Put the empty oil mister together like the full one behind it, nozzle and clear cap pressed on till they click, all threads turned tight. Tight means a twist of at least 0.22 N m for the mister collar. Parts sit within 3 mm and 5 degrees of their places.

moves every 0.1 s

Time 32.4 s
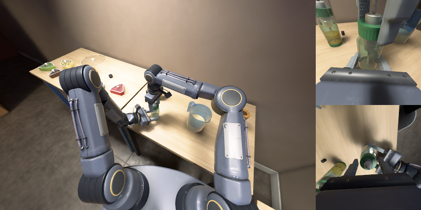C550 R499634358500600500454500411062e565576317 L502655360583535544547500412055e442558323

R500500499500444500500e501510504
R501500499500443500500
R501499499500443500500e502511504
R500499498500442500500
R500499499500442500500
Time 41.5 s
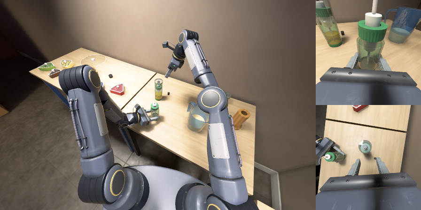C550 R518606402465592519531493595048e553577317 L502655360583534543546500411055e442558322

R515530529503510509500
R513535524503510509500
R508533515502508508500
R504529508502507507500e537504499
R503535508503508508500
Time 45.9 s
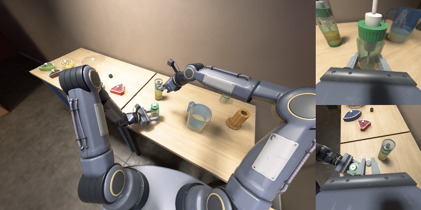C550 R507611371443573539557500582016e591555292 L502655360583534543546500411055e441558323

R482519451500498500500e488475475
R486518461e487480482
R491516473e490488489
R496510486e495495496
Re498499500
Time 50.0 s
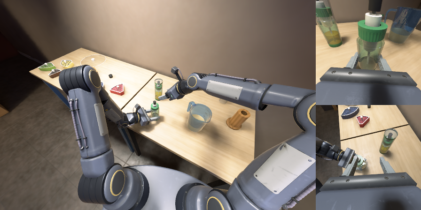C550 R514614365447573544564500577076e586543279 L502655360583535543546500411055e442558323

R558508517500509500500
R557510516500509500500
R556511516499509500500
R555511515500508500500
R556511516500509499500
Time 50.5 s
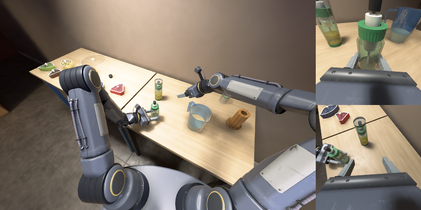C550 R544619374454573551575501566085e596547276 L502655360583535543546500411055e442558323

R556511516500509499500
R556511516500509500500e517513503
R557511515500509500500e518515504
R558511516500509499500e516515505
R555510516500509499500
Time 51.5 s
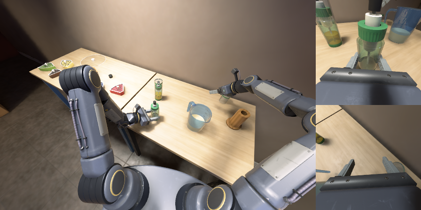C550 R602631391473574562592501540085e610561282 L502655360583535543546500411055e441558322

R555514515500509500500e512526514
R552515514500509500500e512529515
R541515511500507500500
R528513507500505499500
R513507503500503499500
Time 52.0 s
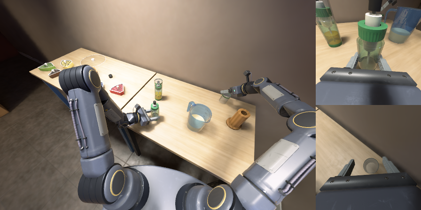C550 R624638398480574564596501528085e615573288 L502655360583535543546500411055e441558322

hold
hold
R498499499
hold
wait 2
R498499499
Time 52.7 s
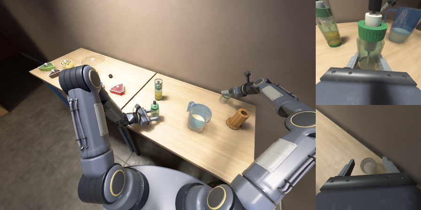C550 R627640398482574564596500526085e615574288 L502655360583535543546500411055e441558322

hold
hold
hold
R499508500500500500491
R498517500
R498523500
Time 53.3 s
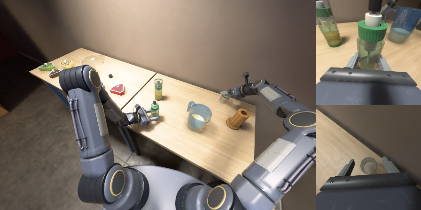C550 R626644399482575564596500526085e616575289 L502655360583535543546500411055e441558322

R499521500
R499520499
R500517499500500500467
R500511499
R499505499
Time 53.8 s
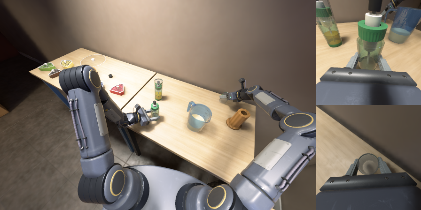C550 R626653399482574564596500526056e617580291 L502655360583535543546500411055e441558322

hold
hold
R498490498500499500500
R496476498500497500500
R490459497500494500500
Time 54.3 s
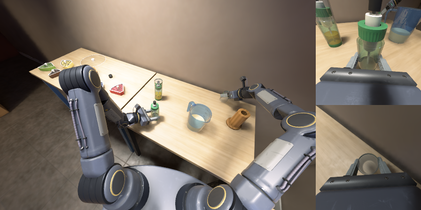C550 R625649399481574564596500528055e616578290 L502655360583535543546500411055e441558322

R481451494500491500500
R470452490500490500500e493476488
R461458488500490500500e492475487
R455467486500491500500e491476487
R451473485500491500500
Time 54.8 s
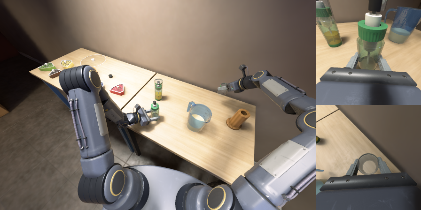C550 R607626393471574560590500544055e612565284 L502655360583535543546500411055e441558323

R447479484500490500500
R445482484500490500500
R445486483500490500500
R445487483500490500500
R445488483500490500500
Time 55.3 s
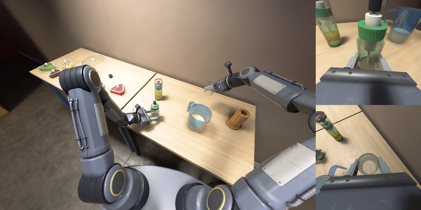C550 R580618385461574554581500559055e606555278 L502655360583535543546500411055e441558323

R445488482500490501500e491490496
R445488482500490501500e491492497
R445487483500490500500e489492499
R444487483500490500500e487492501
R445487483500490500500e488492502
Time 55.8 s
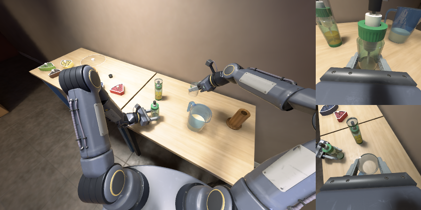C550 R554613378453574547571500571055e600549276 L502655360583535543546500411055e441558322

R445488482500490500500
R445488482500490500500
R447488483500491500500
R447488483500491500500
R445489482500490500500
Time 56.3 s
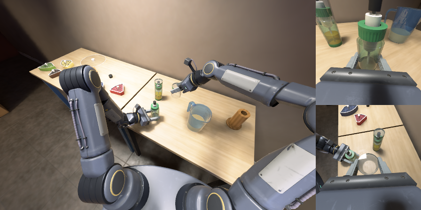C550 R526607369446575539558500582055e592546278 L502655360583535543546500411055e441558323

R444491482500490501500e485500513
R446494482500490501500e485502515
R448497483500490500500e483503516
R457505485500492500500e485504516
R470514489500494500500
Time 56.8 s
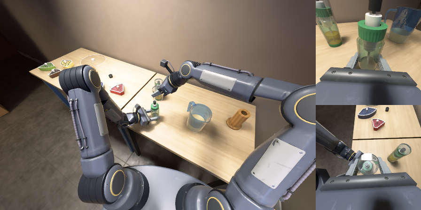C550 R500606361440575529543500590055e584546285 L502655360583534543546500411055e442558322

R485521494
R495525497
R501525499
R502521499
R501512499
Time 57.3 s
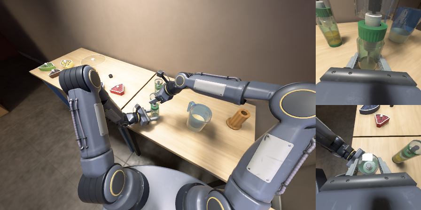C550 R496619360439575527540500591055e583549290 L502655360583535543546500411055e442558322

R500504498
hold
hold
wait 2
R502499499
hold
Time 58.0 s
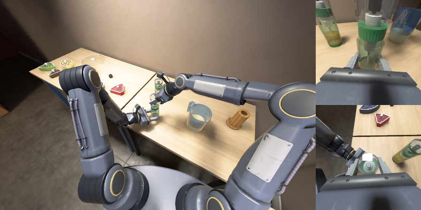C550 R496619360439575527540500591055e583549290 L502655360583534543546500411055e442558322

hold
hold
R500505499
R500511499
R500514498
R501516498
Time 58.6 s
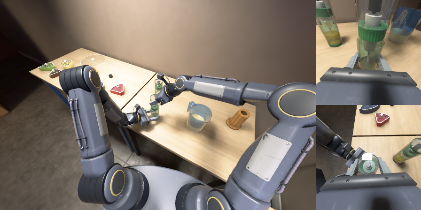C550 R496621360438574527540500591055e584550291 L502655360583534543546500411055e441559323

R500520499
R500524499
R500528499
R498528499
R498509499
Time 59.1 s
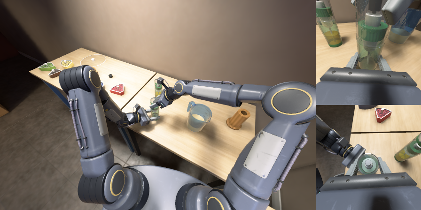C550 R496627360439575527540501591055e582552294 L502655360584534543546500411055e441558323

R499511499
R500511499
R501510499
R501504499
R501498499500499500500
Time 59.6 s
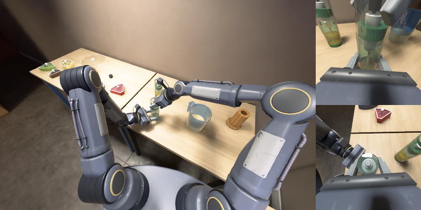C550 R496628360439574527540500591055e583552294 L502655360584534543546500411055e442559323

R501497499
hold
hold
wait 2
R500500499
R500502499
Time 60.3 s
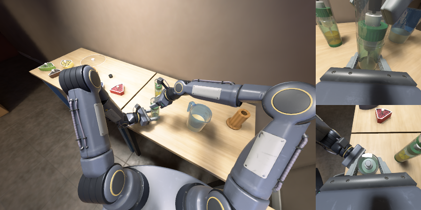C550 R496627360439574526540500592055e583552294 L502655360583534543546500411055e442558322

R500505499
R500506499
R500508499
R501511499
R501513499
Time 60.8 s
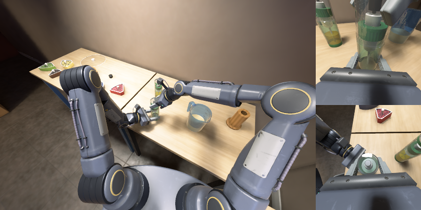C550 R496628360439574527540500592055e583552294 L502655360584534543546500411055e441559323

R501515499
R501518499e503509509
R502520499
R503522499
R502500499500500499500 L500500500500500500500
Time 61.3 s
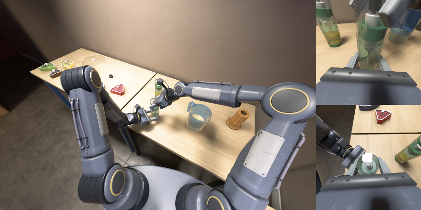C550 R495628361437573528540500592055e584553296 L502655361584534543546500411055e442559324

hold
hold
hold
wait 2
R502499498499500499500 L500500499
hold
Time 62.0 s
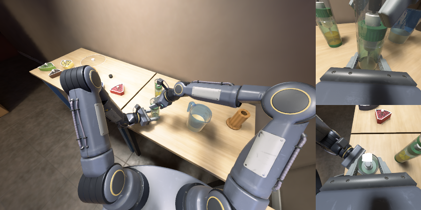C550 R495628360438574528540499592055e583552294 L502655360584533543546500411055e442559323

hold
R502498498
R502497498
hold
hold
R500499499500500500500 L500499499
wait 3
R501499499500500500521 L501499499500500500519
hold
hold
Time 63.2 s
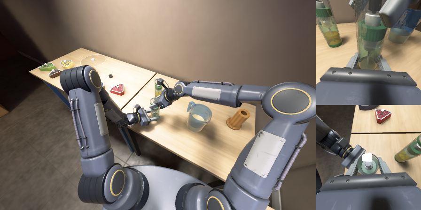C550 R496628360438574527540500592056e584552294 L503655360584534543546500411055e442559323

hold
hold
hold
hold
R503491497500500499500 L494497496
R507479496 L485495492
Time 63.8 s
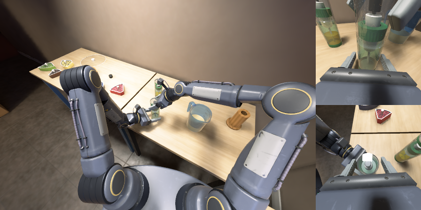C550 R496627360438574527540500592076e583552293 L502655359584534543546500411074e441558322

R511466494 L475489488
R515458493 L470484484
R517454491 L470477483
R518455491 L473473485
R515464492499500500500e508493482 L481475489
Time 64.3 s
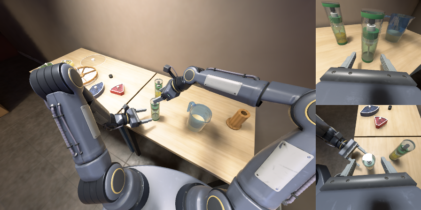C550 R504607357439574527540499592076e587545281 L488646353584534543546500411074e433550311

R511474495 L488481493
R507485497 L494489496
hold
L500499499
hold
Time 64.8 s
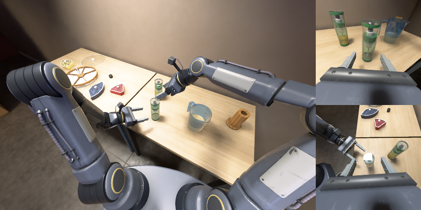C550 R507600355439574527540500592076e589543278 L484641351584534543546500411074e432546304

hold
hold
hold
R500499499 L501499499
hold
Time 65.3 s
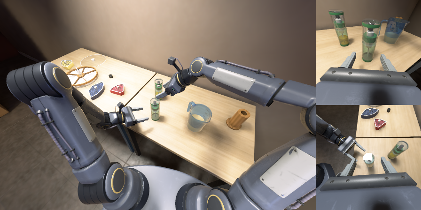C550 R507600355439574527540500592076e589543278 L484641351584534543546500411074e432546304

hold
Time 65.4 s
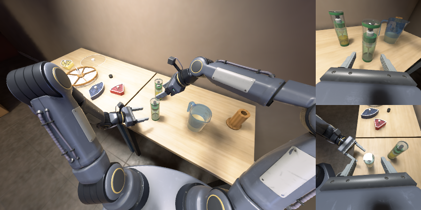C550 R507600355439574527540500592076e589543278 L485641351584534543546500411074e432546304

hold
hold
hold
hold
hold
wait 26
done
